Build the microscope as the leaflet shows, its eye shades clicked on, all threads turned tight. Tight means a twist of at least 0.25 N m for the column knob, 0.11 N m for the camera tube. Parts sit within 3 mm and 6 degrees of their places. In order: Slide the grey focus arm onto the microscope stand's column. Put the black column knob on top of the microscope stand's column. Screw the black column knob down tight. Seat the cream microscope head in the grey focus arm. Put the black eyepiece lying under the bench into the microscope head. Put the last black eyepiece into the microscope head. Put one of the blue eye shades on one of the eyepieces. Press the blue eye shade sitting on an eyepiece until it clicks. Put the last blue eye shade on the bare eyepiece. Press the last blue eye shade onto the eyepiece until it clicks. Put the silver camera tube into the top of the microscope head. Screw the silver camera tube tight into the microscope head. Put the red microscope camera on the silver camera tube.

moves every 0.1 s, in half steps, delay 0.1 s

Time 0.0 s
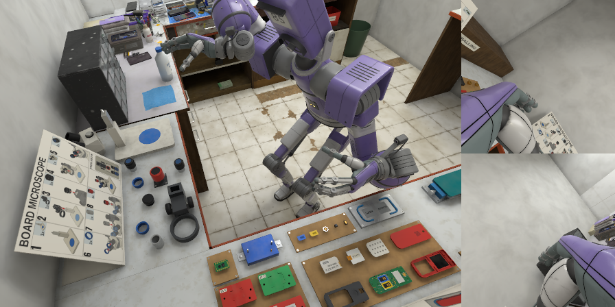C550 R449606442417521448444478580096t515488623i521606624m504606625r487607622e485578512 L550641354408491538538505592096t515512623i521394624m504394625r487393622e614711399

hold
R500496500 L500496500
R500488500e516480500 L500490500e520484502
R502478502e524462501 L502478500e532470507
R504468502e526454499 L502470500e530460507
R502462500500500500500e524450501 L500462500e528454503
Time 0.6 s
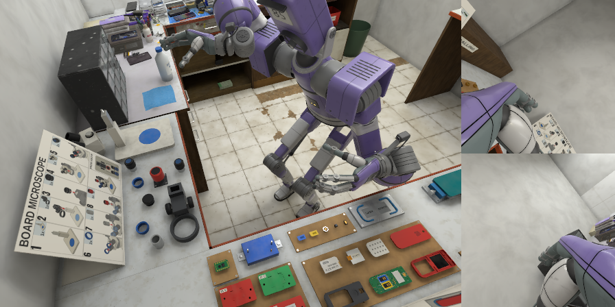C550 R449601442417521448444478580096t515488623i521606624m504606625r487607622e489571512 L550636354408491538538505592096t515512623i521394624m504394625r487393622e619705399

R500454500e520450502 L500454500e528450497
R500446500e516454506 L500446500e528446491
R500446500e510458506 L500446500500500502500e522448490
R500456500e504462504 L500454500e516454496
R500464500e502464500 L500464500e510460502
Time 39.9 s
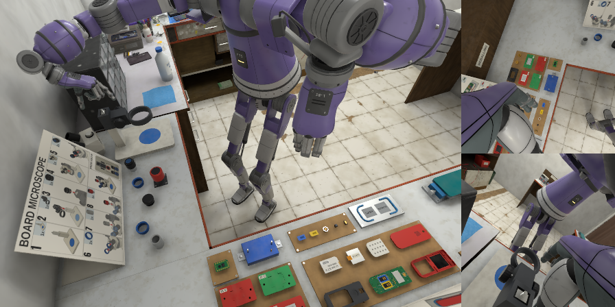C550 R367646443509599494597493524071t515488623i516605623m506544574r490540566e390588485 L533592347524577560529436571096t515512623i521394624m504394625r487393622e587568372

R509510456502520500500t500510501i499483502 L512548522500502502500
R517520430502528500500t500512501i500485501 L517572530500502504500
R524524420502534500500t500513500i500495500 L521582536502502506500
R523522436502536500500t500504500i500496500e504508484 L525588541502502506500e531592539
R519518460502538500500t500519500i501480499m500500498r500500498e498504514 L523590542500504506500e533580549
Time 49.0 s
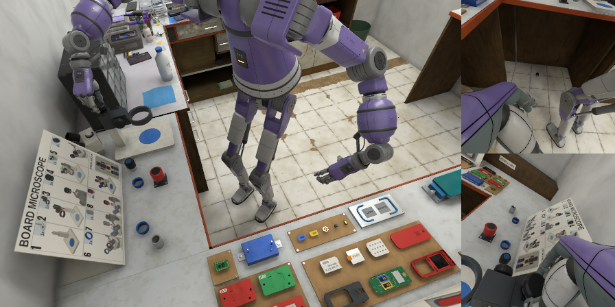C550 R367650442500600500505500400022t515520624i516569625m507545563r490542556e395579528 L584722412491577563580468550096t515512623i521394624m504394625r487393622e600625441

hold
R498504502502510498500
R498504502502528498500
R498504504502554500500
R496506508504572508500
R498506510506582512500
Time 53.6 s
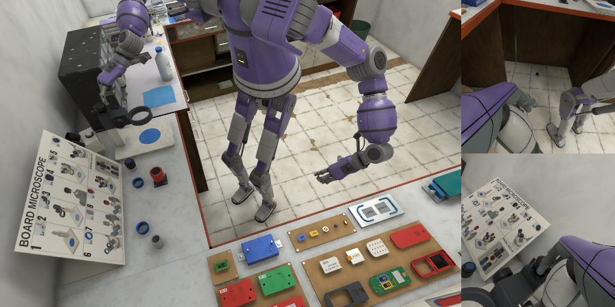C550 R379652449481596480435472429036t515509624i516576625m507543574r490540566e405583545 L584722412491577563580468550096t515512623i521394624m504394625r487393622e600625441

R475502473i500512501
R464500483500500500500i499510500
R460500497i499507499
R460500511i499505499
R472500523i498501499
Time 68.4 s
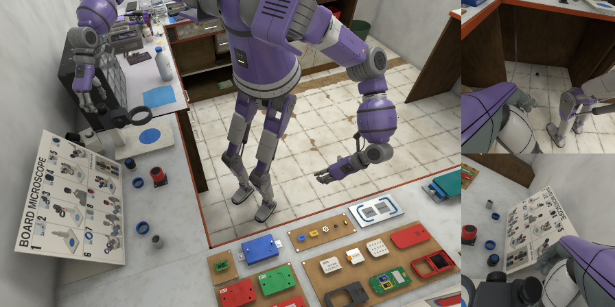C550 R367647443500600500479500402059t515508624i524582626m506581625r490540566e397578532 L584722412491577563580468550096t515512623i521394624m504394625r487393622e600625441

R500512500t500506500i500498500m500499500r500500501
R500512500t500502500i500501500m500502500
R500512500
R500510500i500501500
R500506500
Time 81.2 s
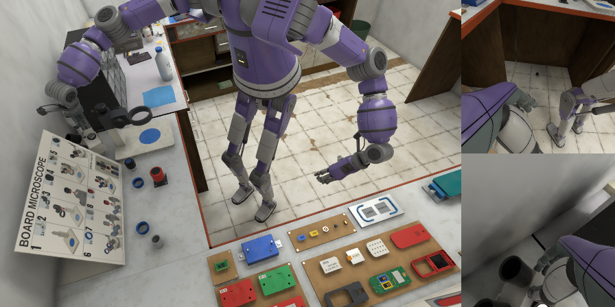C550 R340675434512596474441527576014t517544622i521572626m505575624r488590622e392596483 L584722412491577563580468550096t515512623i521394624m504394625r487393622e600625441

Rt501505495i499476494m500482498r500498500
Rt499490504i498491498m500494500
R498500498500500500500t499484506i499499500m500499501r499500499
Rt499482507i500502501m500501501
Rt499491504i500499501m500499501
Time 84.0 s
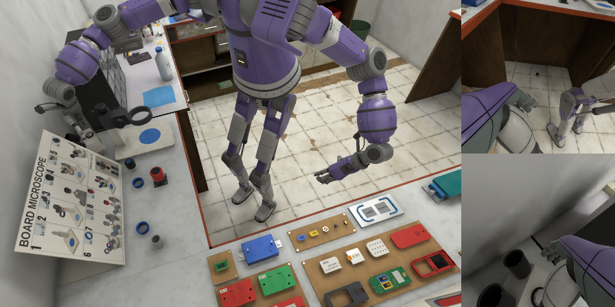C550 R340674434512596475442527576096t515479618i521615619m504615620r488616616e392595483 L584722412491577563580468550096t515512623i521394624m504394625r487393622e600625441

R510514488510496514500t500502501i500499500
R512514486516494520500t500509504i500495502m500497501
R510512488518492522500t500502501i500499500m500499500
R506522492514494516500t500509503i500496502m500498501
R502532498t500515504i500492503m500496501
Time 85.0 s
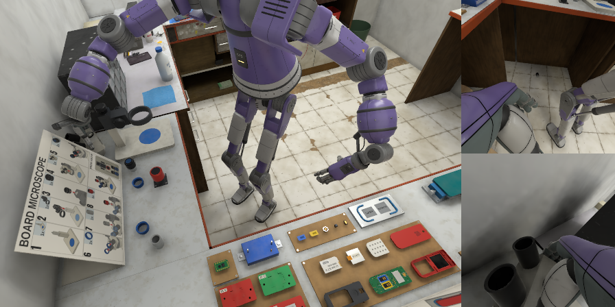C550 R341684432497599487435508575096t515483620i521612620m504613621r488615617e395601476 L584722412491577563580468550096t515512623i521394624m504394625r487393622e600625441

Rt500499500
Rt500502501i500499501m500497502r500496502
Rt500508504i500493504m500491504r500491504
Rt500512506i500489506m500488504r500487504
Rt500512505i500488505m500488502r500489502
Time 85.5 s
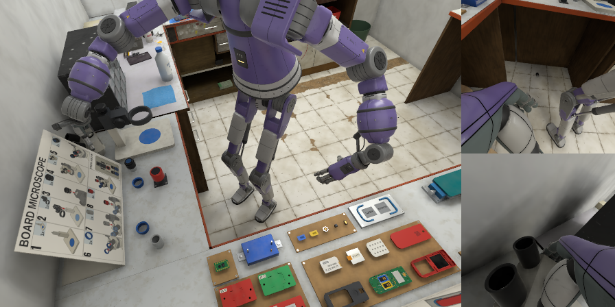C550 R341684432497599487435508575096t515485621i521609623m504606625r488606621e395601476 L584722412491577563580468550096t515512623i521394624m504394625r487393622e600625441

Rt500510503i500497501m500489501r500490501
Rt500502500m500499500r500499500
Rt500520504i500491503m500495501r500496501
Rt501541503i499478505m500489501r500494501
Rt502556498i499469504m500483500r500491501
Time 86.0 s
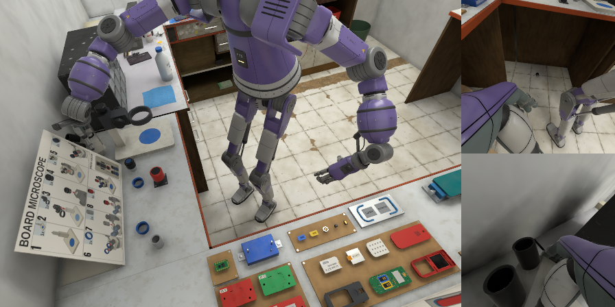C550 R342684432497599487435508575096t515491624i521605624m504602625r487601621e395601476 L584722412491577563580468550096t515512623i521394624m504394625r487393622e600625441

hold
R498502502t503559497i499467504m501480499r501491501
hold
hold
R498494500
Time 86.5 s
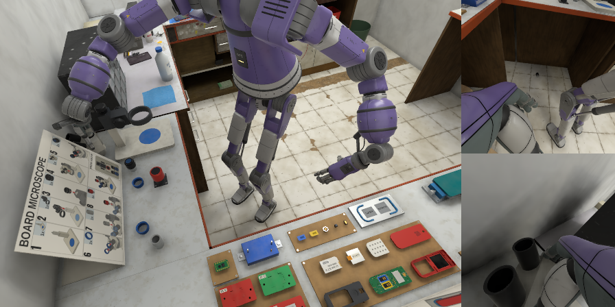C550 R342684432497599487435508575096t515491624i520603625m504601625r487601621e395601477 L584722412491577563580468550096t515512623i521394624m504394625r487393622e600625441

R498486500
R496474498
R498464500
R500464500
R502468502t501559497
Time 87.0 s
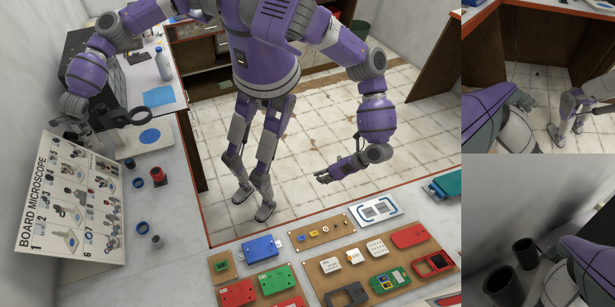C550 R341679432497599487435508575096t515491624i521603625m504601625r487600621e394598479 L584722412491577563580468550096t515512623i521394624m504394625r487393622e600625441

R500478500e496484502
Re498490498
hold
hold
R500468502
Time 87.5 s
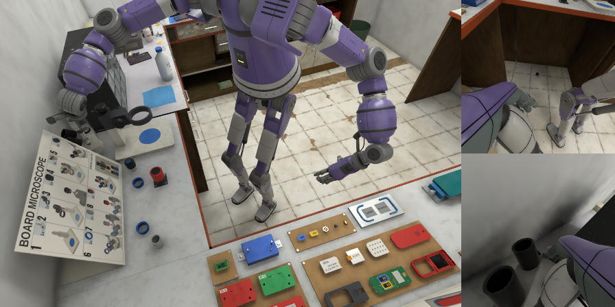C550 R341677432497599487435508575096t515491624i521603625m504601625r487600621e393596479 L584722412491577563580468550096t515512623i521394624m504394625r487393622e600625441

R500440502
R500416500
R502404500e488450522
R502394500t501558497i500468503e490446520
R502396502500498500500e492450522
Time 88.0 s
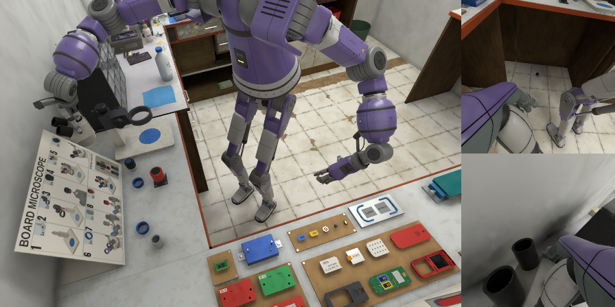C550 R341656432497599487435508575096t515491624i521603625m504601625r487600621e390586485 L584722412491577563580468550096t515512623i521394624m504394625r487393622e600625441

R506402508500494500500e493454530
R510416514500486500500e493462538
R508436514500476500500i499471503r500490501e495470542
R508460512500466498500e497480544
R508468512500462500500e499484548
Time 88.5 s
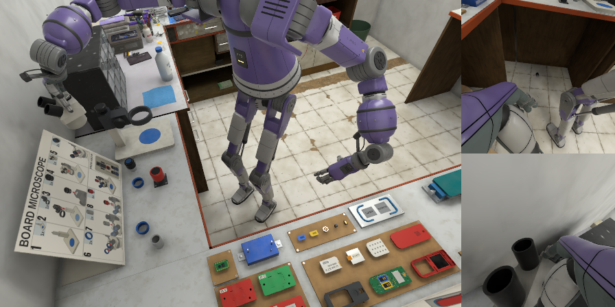C550 R343637435499599487423508563095t515491624i521601625m504601625r487601621e389577495 L584722412491577563580468550096t515512623i521394624m504394625r487393622e600625441

R510466514500462500500e501486550
R512466516500462500500e503488552
R512466516500462500500e505492550
R512464516500462500500e509488554
R512464516498462500500
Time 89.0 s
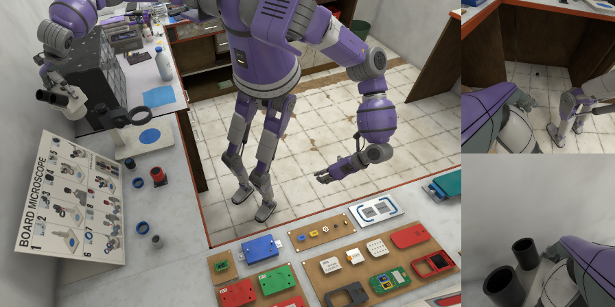C550 R346629439504599488405507531095t515491624i521602625m504601625r487601621e390574510 L584722412491577563580468550096t515512623i521394624m504394625r487393622e600625441

R512464516498462500500
R512464518500462498500
R512462518500464500500
R512464518500462500500
R512464518500462500500
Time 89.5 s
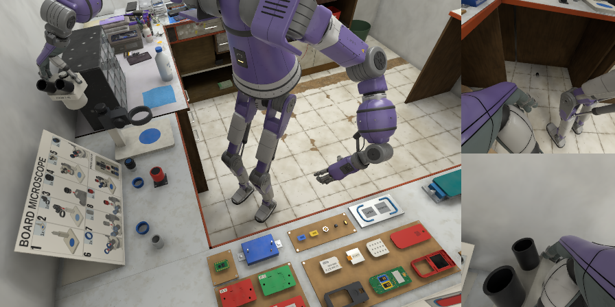C550 R349621444508599490400507496095t515491624i521601625m504601625r487601621e393573522 L584722412491577563580468550096t515512623i521394624m504394625r487393622e600625441

R512464516500462500500
R512464516500462500500
R512466516500462500500
R512466516500462500500
R514468516500462500500
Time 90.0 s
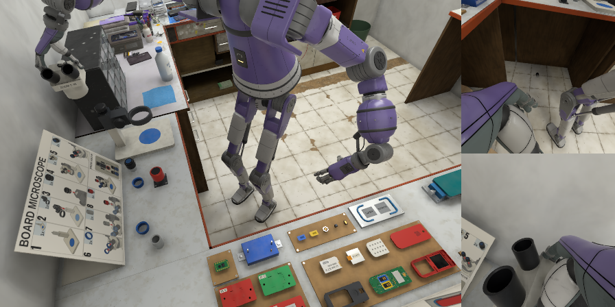C550 R352613448511599493408507461095t515491624i521602625m504601625r487600621e397573531 L584722412491577563580468550096t515512623i521394624m504394625r487393622e600625441

R514470514500462498500
R514472514500462498500
R514476512500462500500
R516478512500462500500
R516480510500462500500
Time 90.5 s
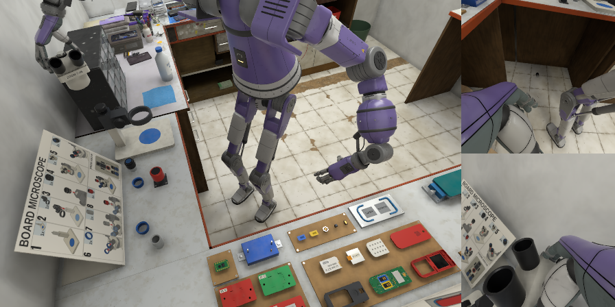C550 R356608452513599498428508431095t515491624i521601625m504601625r487600621e399574536 L584722412491577563580468550096t515512623i521394624m504394625r487393622e600625441

R516482510500462500500i499472504r501489502
R518484508500462500500
R518486508500462500500
R518488508500462500500t502558498r501491501
R522492508500462500500
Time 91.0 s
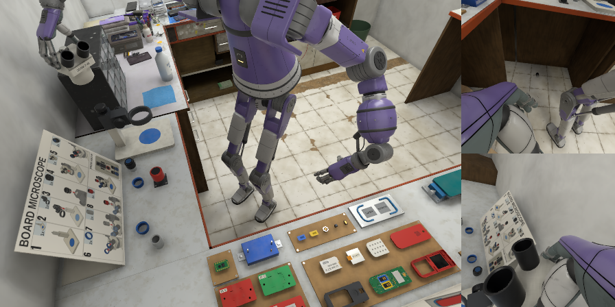C550 R360605455513599502457508410096t515491624i521604625m504601625r488600622e400574537 L584722412491577563580468550096t515512623i521394624m504394625r487393622e600625441

R536498509500462500500
R550508507500464500500
R560524503500462500500
R568544497500462498500
R572562492500462498500
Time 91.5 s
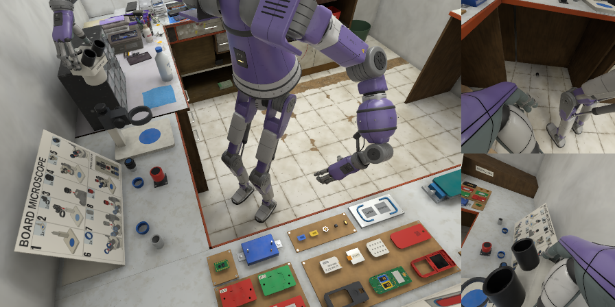C550 R374611456511599506491507401096t515491624i521604625m504601625r488601622e402576541 L584722412491577563580468550096t515512623i521394624m504394625r487393622e600625441

R572574486500462500500
R572576484500464500500
R572578484500464500500
R564576485500468498500
R552570487500474498500e488504486
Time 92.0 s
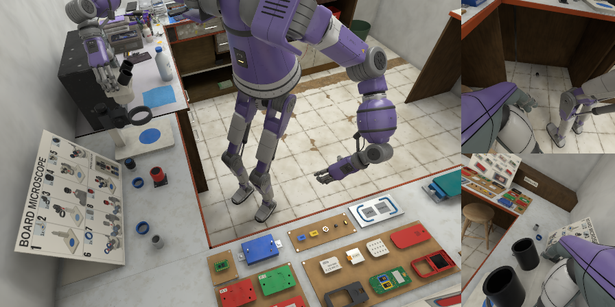C550 R393633452508599510525508403096t515491624i521604625m504601625r488601622e402579540 L584722412491577563580468550096t515512623i521394624m504394625r487393622e600625441

R530552495500486500500e492500488
R512538498
R500518500
R500504500500500500500
hold
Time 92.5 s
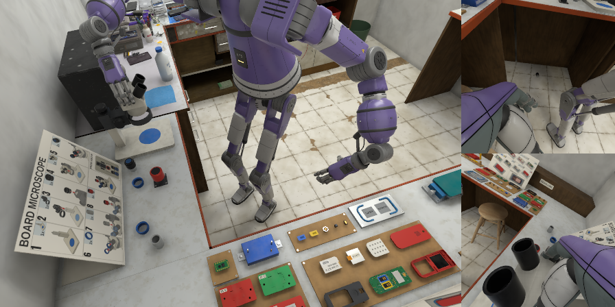C550 R396643452508599511531508405096t515491624i521604625m504601625r488601622e400580538 L584722412491577563580468550096t515512623i521394624m504394625r487393622e600625441

hold
hold
hold
R500492500
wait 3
R500498500
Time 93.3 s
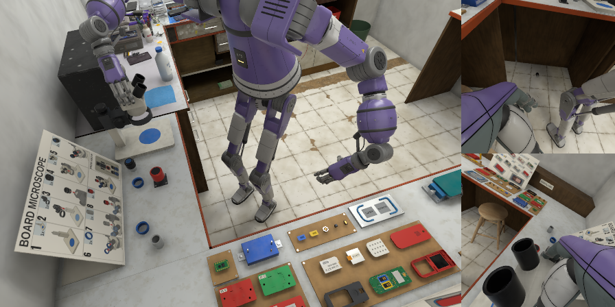C550 R396643452508599511531508405096t515491624i521604625m504601625r488601622e400580539 L584722412491577563580468550096t515512623i521394624m504394625r487393622e600625441

R500504498
R500512498
R500516500
R500514500
R502508500
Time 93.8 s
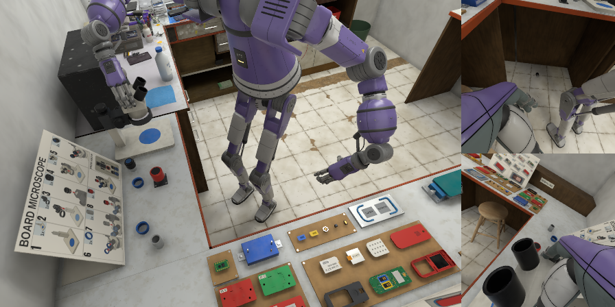C550 R396647451508599510531508405096t515491624i521604625m504601625r488601622e400580538 L584722412491577563580468550096t515512623i521394624m504394625r487393622e600625441

R502502500
hold
R500496500t502557498i498471504m500479500r501490502
hold
R500496500
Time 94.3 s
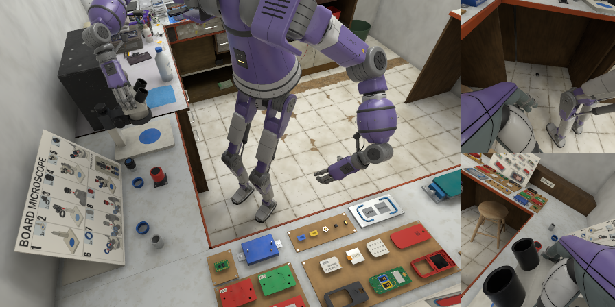C550 R396648452508599510531508405096t515491624i520603625m504601626r488600622e400580538 L584722412491577563580468550096t515512623i521394624m504394625r487393622e600625441

R500506500r501492501
R502518500502500500500
R502532498
R500538498
R500534500
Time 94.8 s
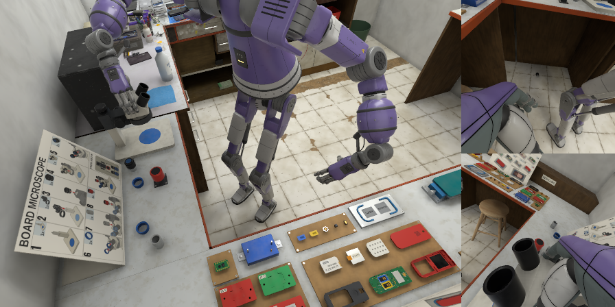C550 R396655451508599511531508405096t515491624i520603625m504601626r488600622e399582535 L584722412491577563580468550096t515512623i521394624m504394625r487393622e600625441

R500524500
R500510500
R500502502
hold
hold
R500496500500500500500
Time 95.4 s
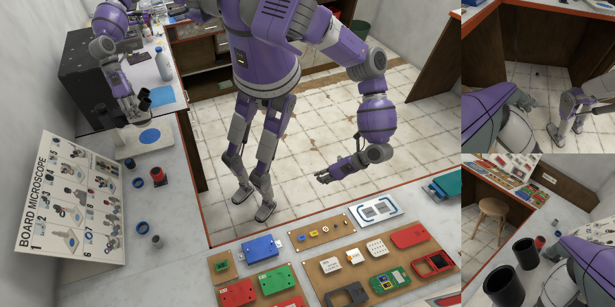C550 R396658451508599511531508405096t515491624i520603625m504601626r488600622e398583535 L584722412491577563580468550096t515512623i521394624m504394625r487393622e600625441

Rt500558498m501480499
hold
hold
R500496500
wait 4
Rt499557498i500472504
hold
hold
R500498500500502500500t499546501i500478504m501483500r500493501
R500508500502502500500t500517503i500492502m500494500r500497501
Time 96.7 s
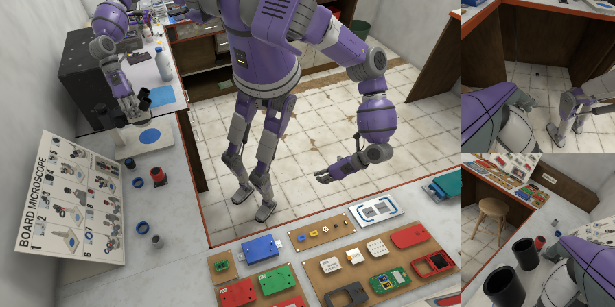C550 R396658451508599511531508405096t514491624i521603625m504601626r488601622e399583535 L584722412491577563580468550096t515512623i521394624m504394625r487393622e600625441

Rt501500500i499500500m500501500r500501500
Rt501500500i499501500
Rt500499500i500501500m500502500r500502500
R500500502i500501500m500502500r500503500
R500482502t500498499i500502499m500505499r500505499
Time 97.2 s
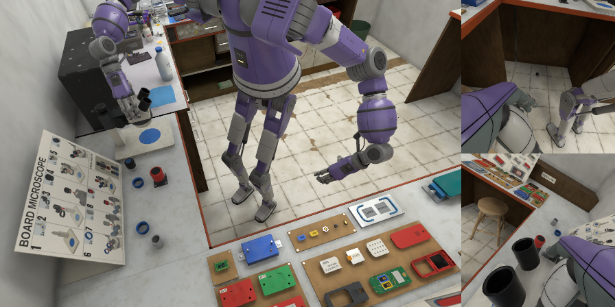C550 R396659451508599511530508405096t515486622i521607624m504603626r488603622e398583535 L584722412491577563580468550096t515512623i521394624m504394625r487393622e600625441

R504456504t501493496i500508495m500510496r500510496
R516432510i500509494
R530418521t500496497i500508495
R545416531i500502498
R559420539t500501500i500499500r500501499
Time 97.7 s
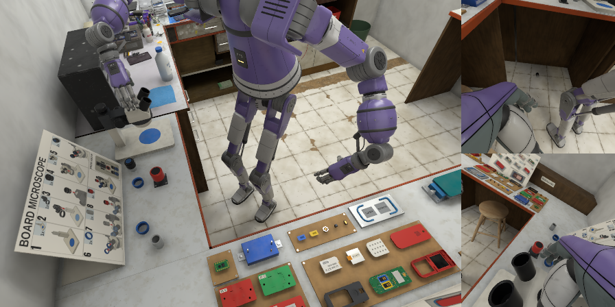C550 R401643454507599511530508405096t515480619i521614619m504613622r488613618e404580543 L584722412491577563580468550096t515512623i521394624m504394625r487393622e600625441

R563422541
R561426541500498498500
R555436537
R541452527
R524472515
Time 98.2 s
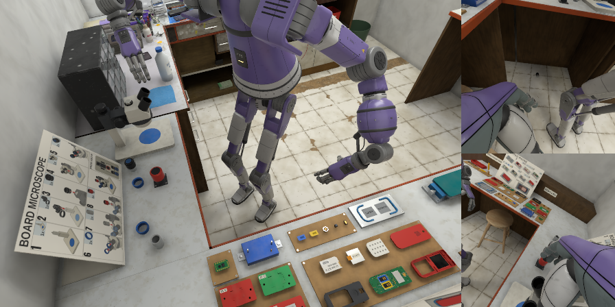C550 R416624465507599511531508405096t515481619i521613620m504613622r488614618e414580555 L584722412491577563580468550096t515512623i521394624m504394625r487393622e600625441

hold
hold
hold
hold
hold
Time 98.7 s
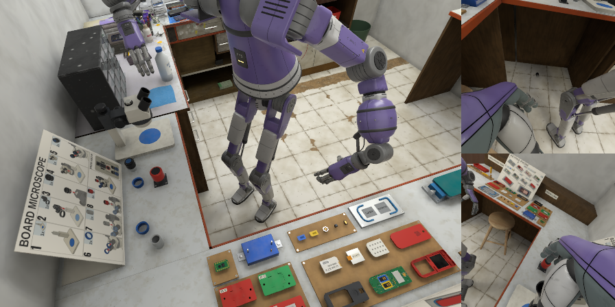C550 R418622466508599511531508405096t515481619i521613620m504613622r488614617e414580555 L584722412491577563580468550096t515512623i521394624m504394625r487393622e600625441

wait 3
B500501502
B500503509
B499507519
B499510530
B499514540
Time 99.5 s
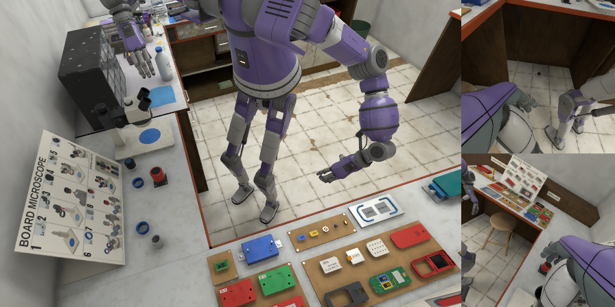C550 R420622460507599512536508407096t515481619i521613620m504613622r488614617e412580549 L589722415488577563578468554096t515512623i521394624m504394625r487393622e604625444

B498517548
B497520556
B497521562
R502500500 B497523569
B497525573
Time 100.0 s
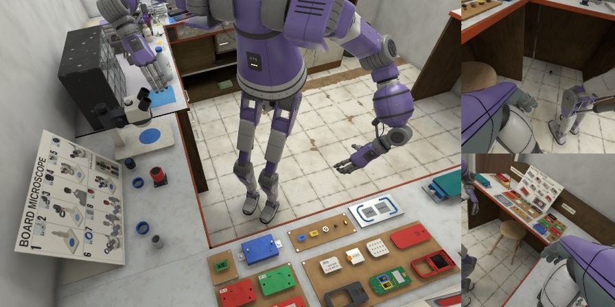C550 R434622435505599513555508417096t515481619i521613620m504613622r488614617e407580520 L608722428474577559564468570096t515512623i521394624m504394625r487393622e617625459

B496527578
B496527579
B496528580
B496528580
B496527579
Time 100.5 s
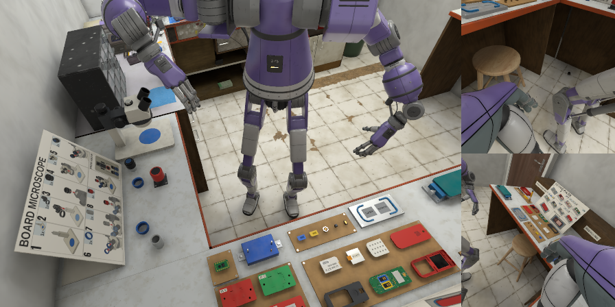C550 R461622407501599514577508437096t515481619i521613620m504613622r488614617e410580480 L630722451458577548541468586096t515512623i521394624m504394625r487393622e628625484

B496526576
B496524570
B496522565
B497520558
B498517550
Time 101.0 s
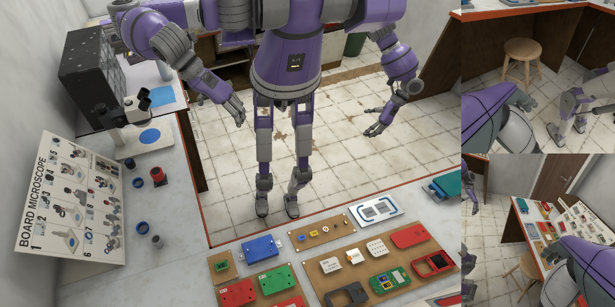C550 R491622391497599514591508459096t515481619i521613620m504613622r488614617e422580447 L642722477447577536517468593096t515512623i521394624m504394625r487393622e632625508

B499514542
B499512534
B499508524
B499505514
hold
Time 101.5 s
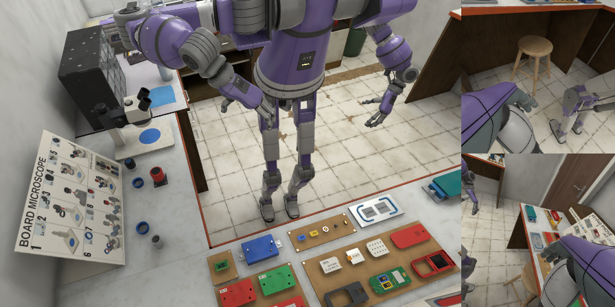C550 R505622386495599513595508470096t515481619i521613620m504613622r488614617e430580435 L645722489443577529506468595096t515512623i521394624m504394625r487393622e632625519

hold
hold
hold
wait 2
R500502498
R498504496500498504500
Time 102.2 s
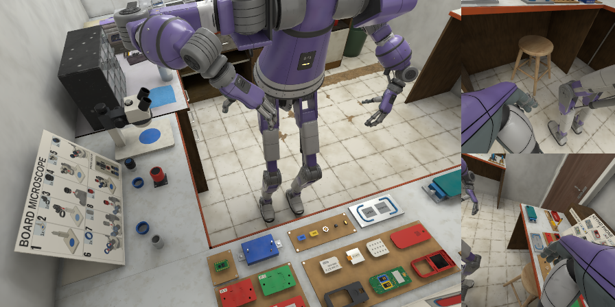C550 R504622386496599513595508470096t515481619i521613620m504613622r488614617e430580435 L645722489443577530506468595096t515512623i521394624m504394625r487393622e632625519

R496508496500498506500
R496510492500498508500
R496514490500496510500
R496518486500494512500
R496522484498494514500
